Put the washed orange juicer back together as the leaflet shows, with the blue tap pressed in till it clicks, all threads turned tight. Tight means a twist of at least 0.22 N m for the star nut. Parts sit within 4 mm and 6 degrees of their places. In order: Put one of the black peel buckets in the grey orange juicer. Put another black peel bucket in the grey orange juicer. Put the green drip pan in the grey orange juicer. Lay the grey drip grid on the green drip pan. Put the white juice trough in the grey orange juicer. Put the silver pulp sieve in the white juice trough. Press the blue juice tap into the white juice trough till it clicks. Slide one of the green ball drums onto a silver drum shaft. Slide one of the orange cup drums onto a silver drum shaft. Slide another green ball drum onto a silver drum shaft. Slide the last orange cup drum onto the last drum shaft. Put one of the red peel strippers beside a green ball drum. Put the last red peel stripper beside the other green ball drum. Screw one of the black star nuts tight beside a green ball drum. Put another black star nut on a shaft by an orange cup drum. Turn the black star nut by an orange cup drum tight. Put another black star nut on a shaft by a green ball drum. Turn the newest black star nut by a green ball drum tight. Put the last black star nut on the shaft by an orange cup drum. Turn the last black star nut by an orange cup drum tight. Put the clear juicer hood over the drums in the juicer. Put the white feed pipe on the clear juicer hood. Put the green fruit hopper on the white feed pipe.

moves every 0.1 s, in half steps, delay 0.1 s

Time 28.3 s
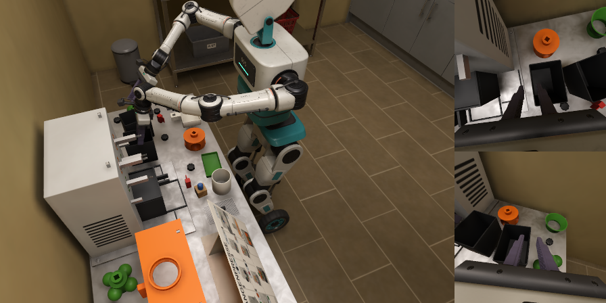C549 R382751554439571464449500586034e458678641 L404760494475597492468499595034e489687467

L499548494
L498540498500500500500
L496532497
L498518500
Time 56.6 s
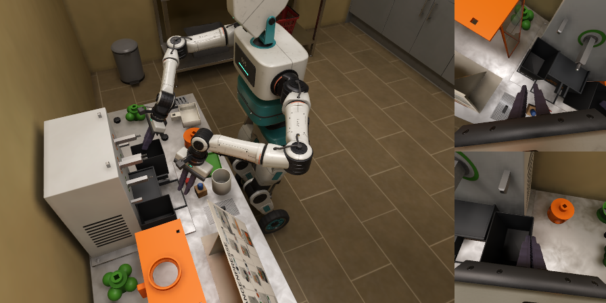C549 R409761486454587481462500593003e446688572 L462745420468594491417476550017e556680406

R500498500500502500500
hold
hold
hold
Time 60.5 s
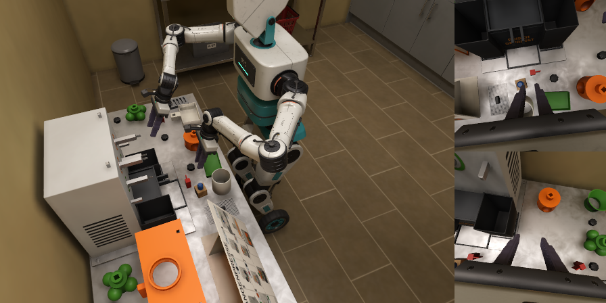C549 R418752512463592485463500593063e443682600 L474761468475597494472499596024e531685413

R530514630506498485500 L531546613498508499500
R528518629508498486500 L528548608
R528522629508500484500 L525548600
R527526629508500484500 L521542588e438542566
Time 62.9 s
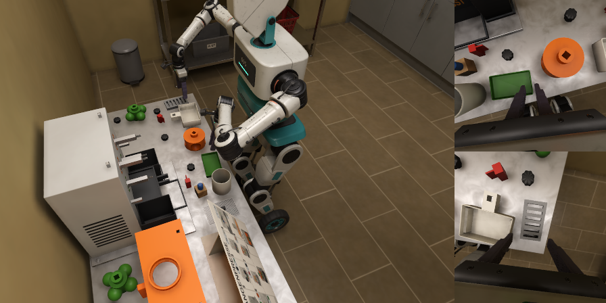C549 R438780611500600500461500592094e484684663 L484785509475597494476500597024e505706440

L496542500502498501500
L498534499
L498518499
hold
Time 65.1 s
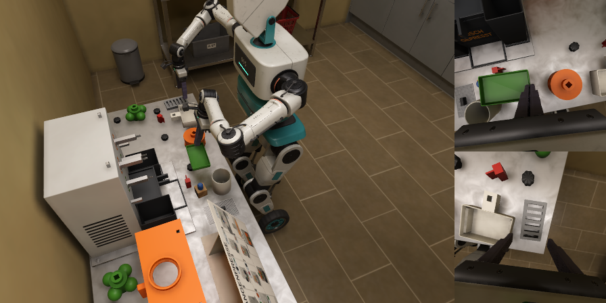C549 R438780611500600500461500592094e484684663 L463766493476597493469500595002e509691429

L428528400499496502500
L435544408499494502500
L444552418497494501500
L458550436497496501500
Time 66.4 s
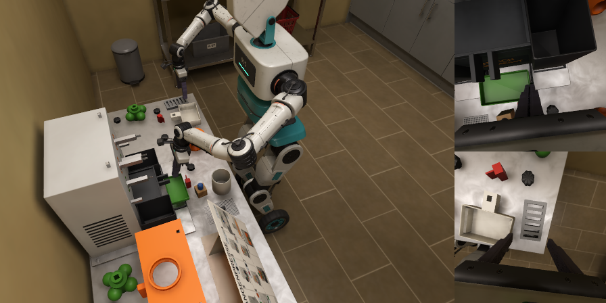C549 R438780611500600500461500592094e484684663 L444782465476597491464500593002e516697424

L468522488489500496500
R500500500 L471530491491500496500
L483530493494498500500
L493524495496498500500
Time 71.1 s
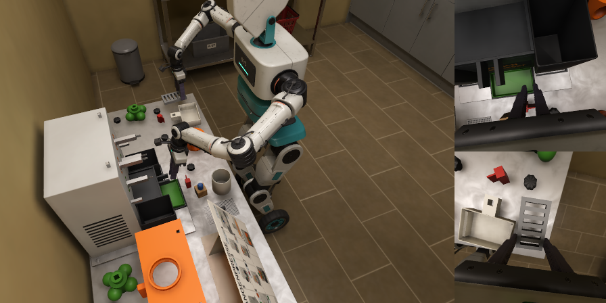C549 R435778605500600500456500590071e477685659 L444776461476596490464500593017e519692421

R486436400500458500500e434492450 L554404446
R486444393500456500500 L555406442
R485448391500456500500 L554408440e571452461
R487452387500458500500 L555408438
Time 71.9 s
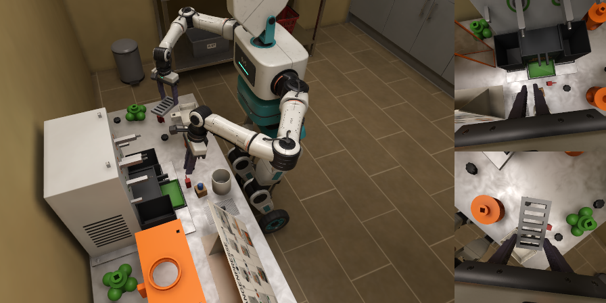C549 R429755557500600501410500544071e449681626 L468735435475596490464500593017e552676406

R488468383499458502500 L538440453
R490472384499458502500 L530454462
R491476393500468500500 L520470476
R491480404498480499500 L512482485
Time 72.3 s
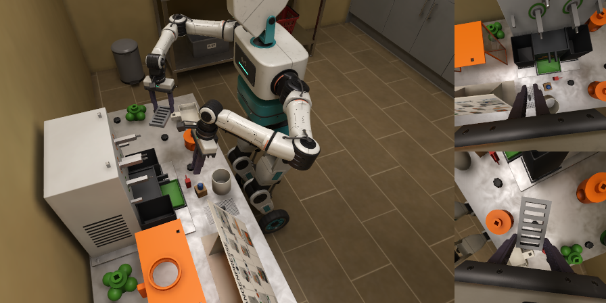C549 R427748532500600501401500514071e443679602 L476723426476596490464500593017e561674405

R493488420497490501500 L505492493
R496494438
R498500461 L500500500
R499502476
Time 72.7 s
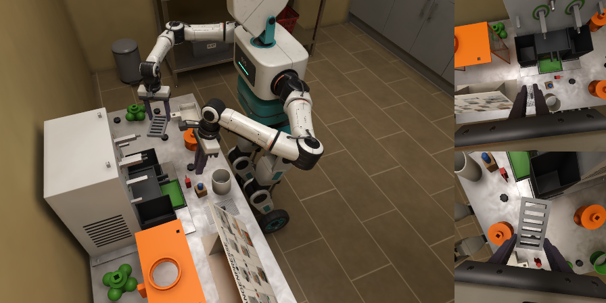C549 R425746516500600500400500508071e443679588 L477721425476597490464500593017e561674405

R500502489
hold
R500500500
hold
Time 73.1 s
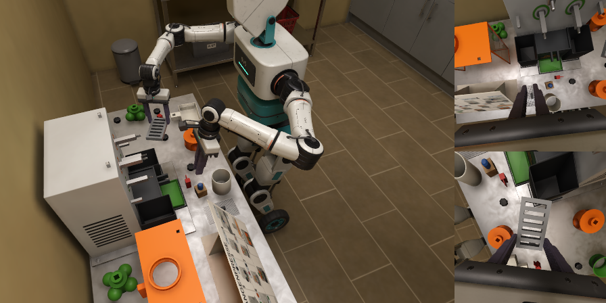C549 R425746514500600500400500508071e443679587 L477721425476597490464501593017e561674405

B500500501
B500500508
B500500522
L503500499 B500500538
R502500496 B500500551
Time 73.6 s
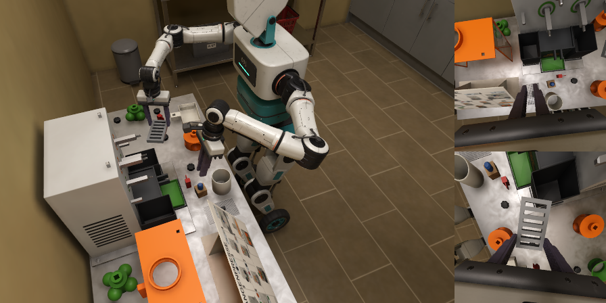C549 R427746508500600500400500504071e442679584 L482721422477597489460501592017e565674406

L503500499500498500500 B500500560
B500500567
R500498500 B500500569
L501500498 B500500568
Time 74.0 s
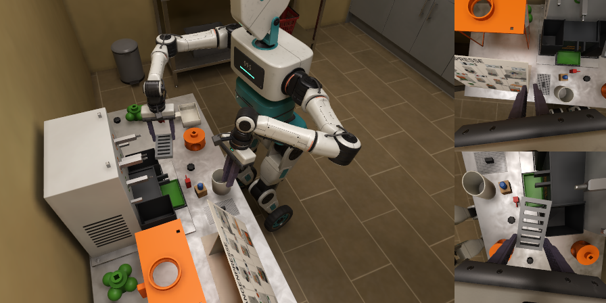C549 R438746481500600500402500482071e436679556 L510721409480597484440501580017e597674412

B500500562
B500500554
L499500501 B500500542
R499500501 B500500527
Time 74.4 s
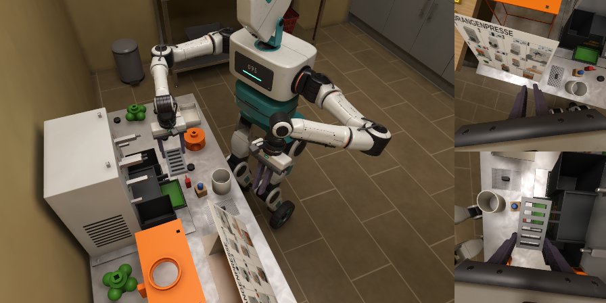C549 R449746464500600500406500467071e435679540 L532721403482597481429501570017e615674419

B500500511
R497500503 L496500501
hold
hold
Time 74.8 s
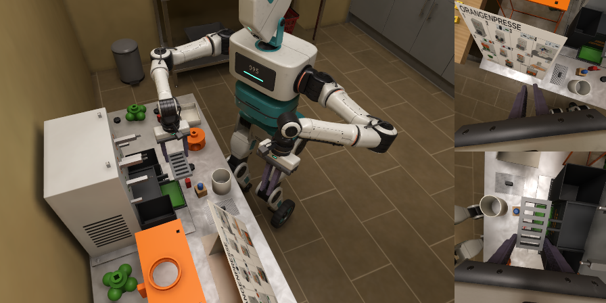C549 R451746461500600500407500464071e435679534 L536721403483597481426501568017e620674422

hold
R511518517
R518542535
R507574529
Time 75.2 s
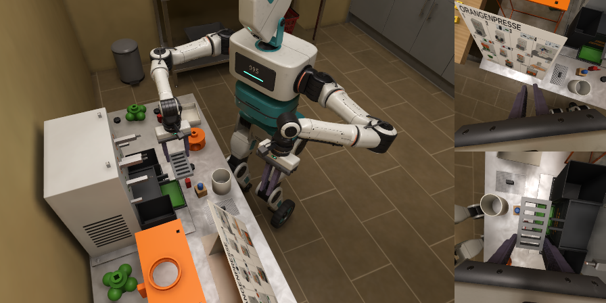C549 R453751464500600500407499464071e434681537 L536721403483597481426501568017e620674422

R491596508
R476602489
R470590479
R470570473
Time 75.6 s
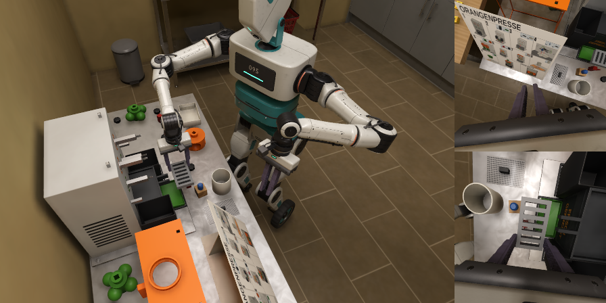C549 R449771464500600501407501464071e435691536 L536721403483597480426501568017e620674422

R473550473
R481532479
R488516487
R495506494
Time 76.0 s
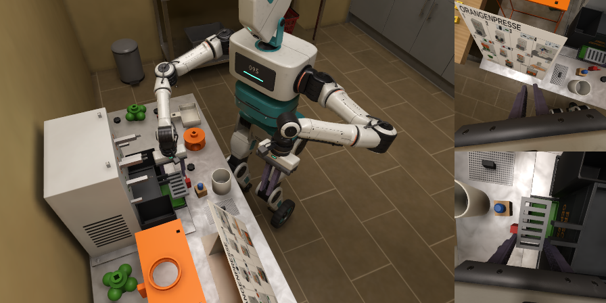C549 R444779459500600500407500464071e438695532 L536721403483597480426501568017e620674422

R499502499
hold
hold
hold
R496512496
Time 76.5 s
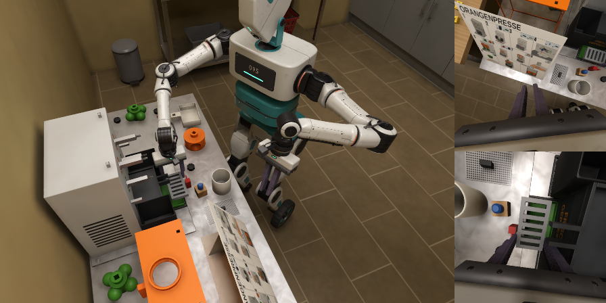C549 R444780459500600500407500464071e438696532 L536721403483597480426501568017e620674422

R492524491501498499500
R496528493
R499526496
R500522500
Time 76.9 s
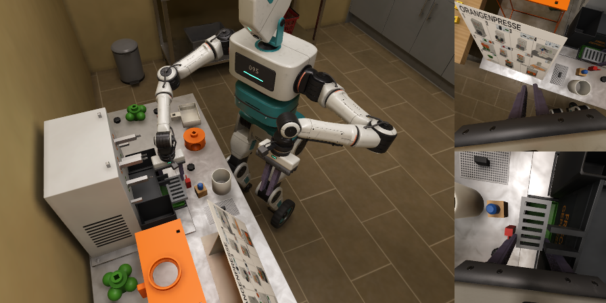C549 R443785458501600501407501463071e441699530 L536721403483597480426501568017e620674422

R499516501499500501510
R500510500499500501508
hold
R500500500
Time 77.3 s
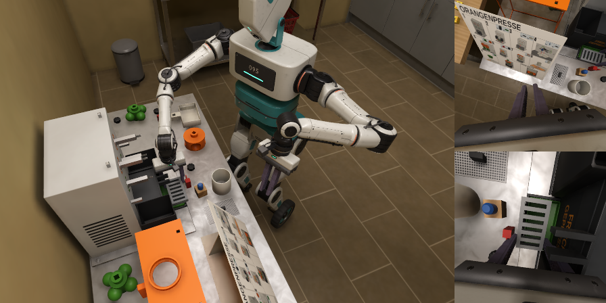C549 R443788458500600500407500463071e441700530 L536721403483597480426501568017e620674422

hold
hold
R500496500
R500482500
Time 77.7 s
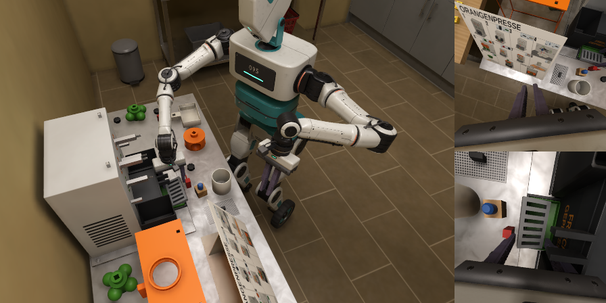C549 R443788458500600500407500463079e441700530 L536721403483597480426501568017e620674422

R506470497500500500460
R536478489501500501460
R570492479503500500460
R576500476501500499477
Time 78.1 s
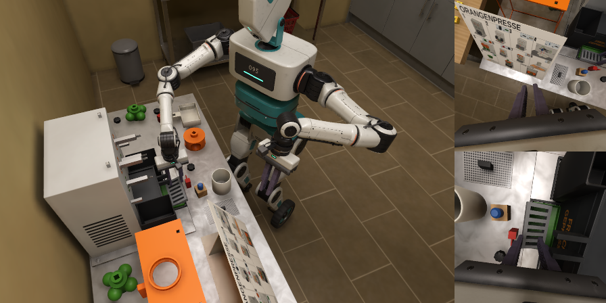C549 R450783456500600500407500464018e442698528 L535721403483597480426501568017e620674422

R566502480
R533502491
hold
R500500500
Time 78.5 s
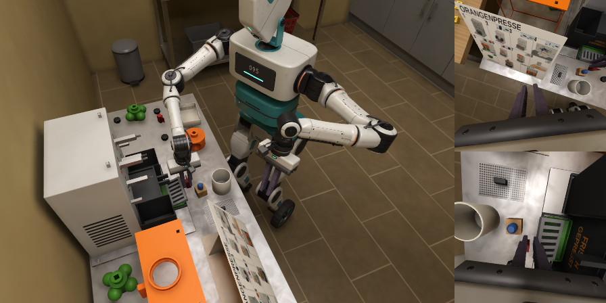C549 R459784453500600501407500463016e446698524 L536721403483597480426501568017e620674422

R500500500500500500484
hold
R500502500
R499514499
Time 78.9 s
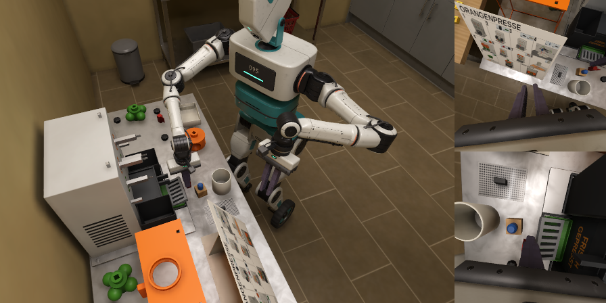C549 R459784453500600501407500463000e446698524 L536721403483597480426501568017e620674422

R496526498
R492522500
R489510500
R489504500
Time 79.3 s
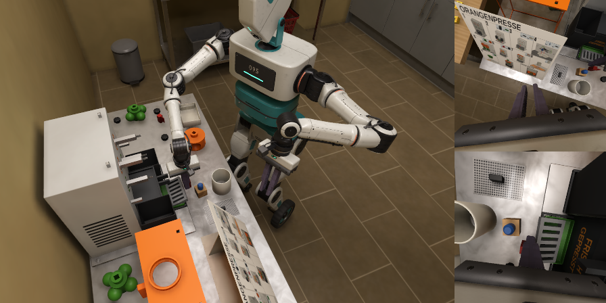C549 R458788453500600501407501463000e447700524 L536721403483597480426501568017e620674422

R489502500
R490500495
R495500491
R498500489
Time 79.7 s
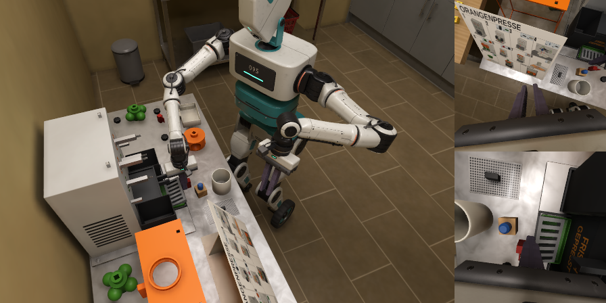C549 R456788452500600501407501463000e447701523 L536721403483597480426501568017e620674422

R495500488
R490500493
R489500500
R490500501
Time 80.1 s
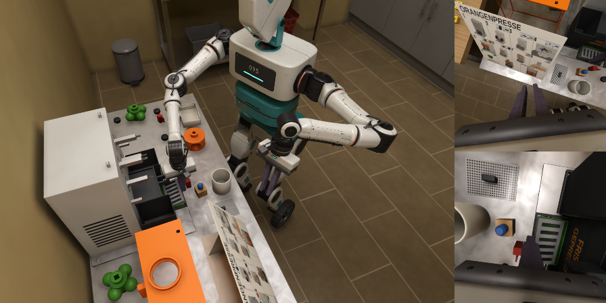C549 R454788450500600501407501463000e448701522 L536721403483597480426501568017e620674422

R492498500
R494494500
R497488500
R503478500
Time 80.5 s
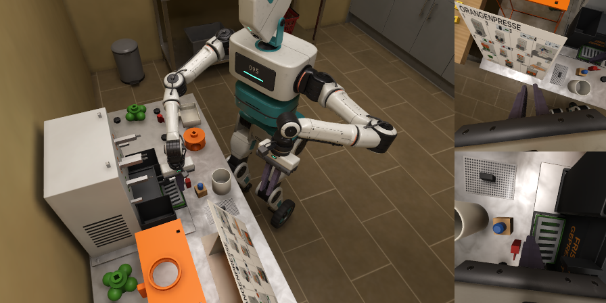C549 R453787450500600501407501463000e448700522 L536721403483597481426501568017e620674422

R504474502
R501482501
hold
hold
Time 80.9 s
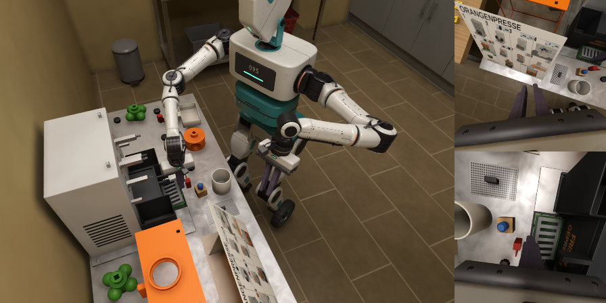C549 R453783450500600501407500463000e447698523 L536721403483597481426501568017e620674422

hold
R486500494497500506500
R474500489495500510500
R472502488495500513500
R476506489494500511500
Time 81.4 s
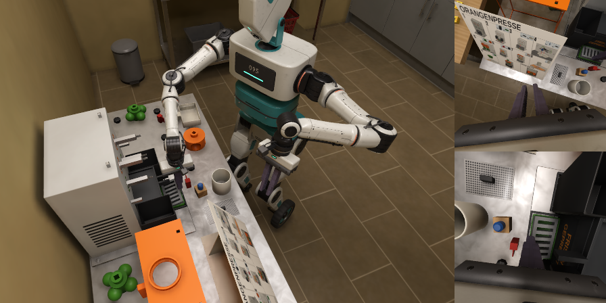C549 R450783449497600499407496463000e447698523 L536721403483597480426501568017e620674422

R483508494495500510500
R489512497497500508500
R497518497
R499520499
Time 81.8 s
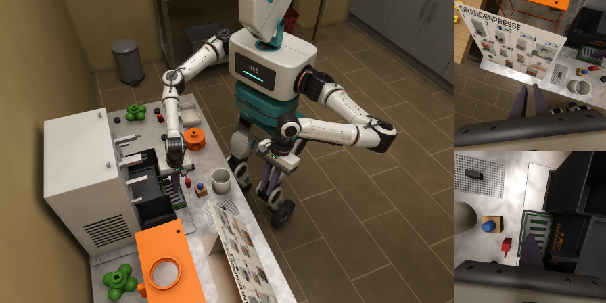C549 R446785447489599496408488464000e447698522 L536721403483597480426501568017e620674422

hold
hold
R500500500
hold
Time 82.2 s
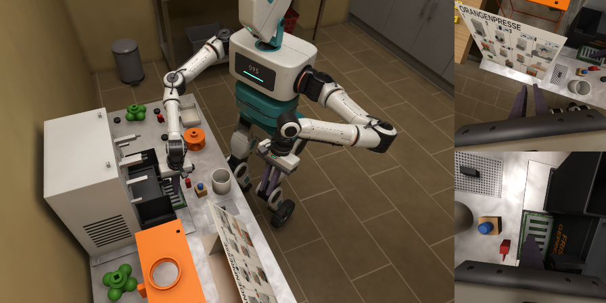C549 R446787447489599496408488464000e448699522 L536721403483597480426501568017e620674422

R501500501
hold
hold
R500498500
R500488500
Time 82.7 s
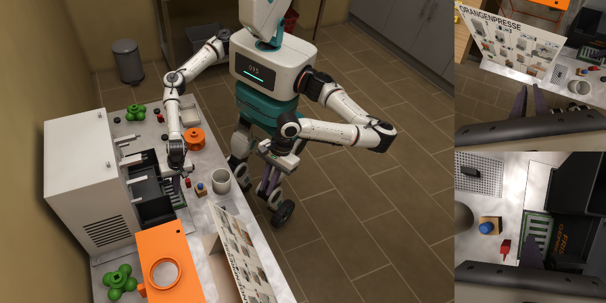C549 R447787448489599496408488463000e447699522 L536721403483597480426501568017e620674422

R503476500
R511470503
R519472509
R514482506
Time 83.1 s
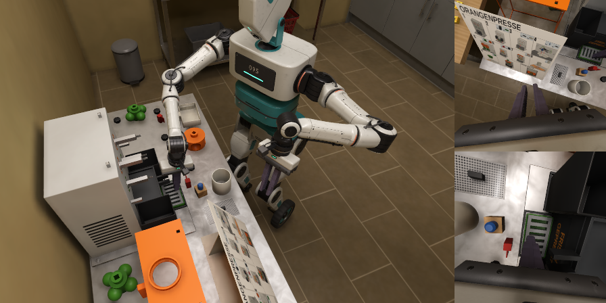C549 R449782449488599495408488464000e445696524 L536721403483597481426501568017e620674422

hold
hold
R515484519500494497500
R528468542500486494540
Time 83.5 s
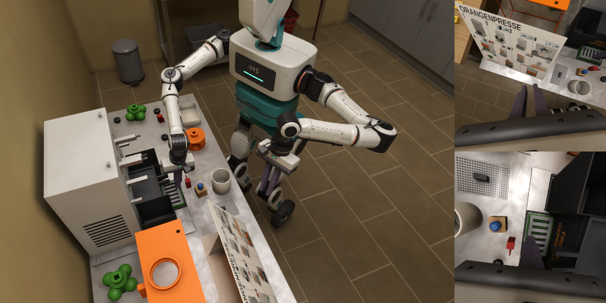C549 R451780450489599495408488462000e444695525 L536721403483597481426501568017e620674422

R523466574499474493540
R512476604499464490540
R499484623499458487540
R491486628501456486540
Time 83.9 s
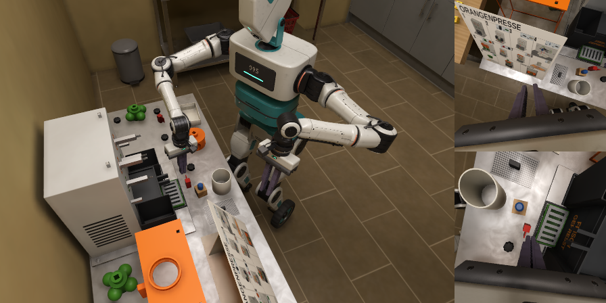C549 R454774471497600492420493441023e430691545 L536721403483597481426501568017e620674422

R485490631501456486539
R479492631499456487500e473486636
R477496631500454489500e486482633
R474498631502454487500
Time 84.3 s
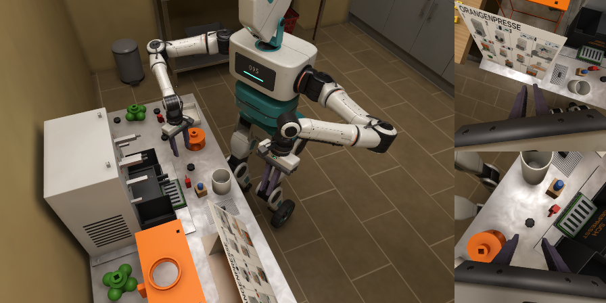C549 R449772499508599492443498418062e424688575 L536721403483597481426501568017e620674422

R472500632501454486500
R471500630501456486500
R468502630502456487500
R467504632500454489500
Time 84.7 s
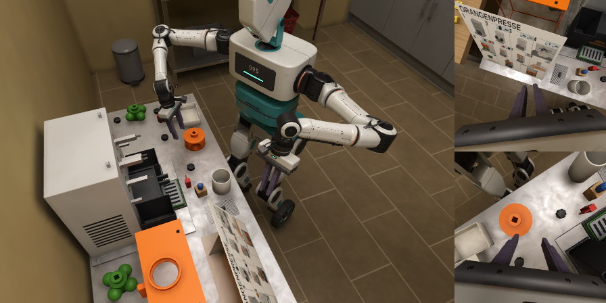C549 R443772527520598496474502403062e429686603 L536721403483597481426501568017e620674422

R467508632499454487500
R467510629500456489500
R467512620500458489500
R470514609500462489500
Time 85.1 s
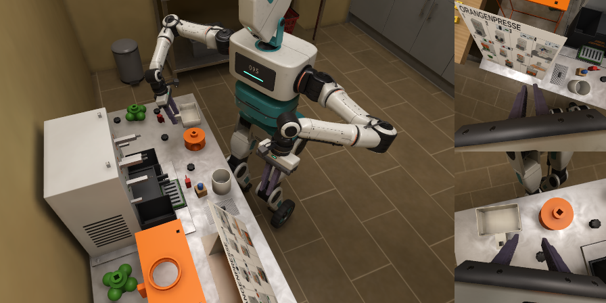C549 R437773552528596502503501400062e436684617 L536721403483597481426501568017e620674422

R475514591500468492500
R482516571500474494500
R487514548502482496500
R492510527501490499500
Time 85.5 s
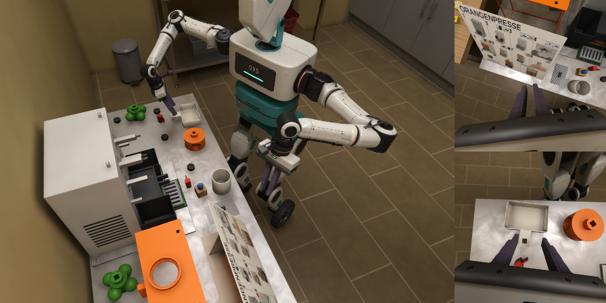C549 R432777571533594508526499403062e442683626 L536721403483597481426501568017e620674422

R497506511
R498502504501498501500
hold
hold
